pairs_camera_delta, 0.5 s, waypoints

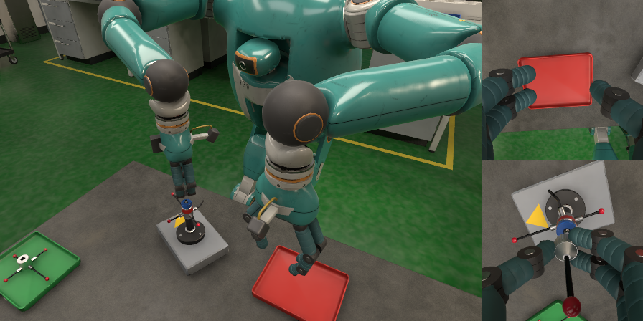R -123 56 666, 1 81 59, 34 55 -76, 10, tips 0 -14 145, 12 13 146, -12 13 146. L 60 139 482, 0 81 58, -80 -35 49, 47, tips 0 33 146, 12 -31 147, -12 -31 147. Base. Camera 613, -1 -81 -59

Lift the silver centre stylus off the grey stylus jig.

R: position x=-98 y=-33 z=+9 rotation rx=+0.0 ry=+11.9 rz=+8.6 grip=-10 thumb thumb_x=+0 thumb_y=+10 thumb_z=-4 index index_x=+0 index_y=-7 index_z=-3 middle middle_x=+0 middle_y=-7 middle_z=-3 | L: position x=-39 y=-13 z=+32 rotation rx=+0.0 ry=-4.7 rz=-3.4 grip=+1 thumb thumb_x=+0 thumb_y=+0 thumb_z=+0 index index_x=+0 index_y=-1 index_z=+0 middle middle_x=+0 middle_y=-1 middle_z=+0 | base forward=+0 left=+0 turn_left=+0.0
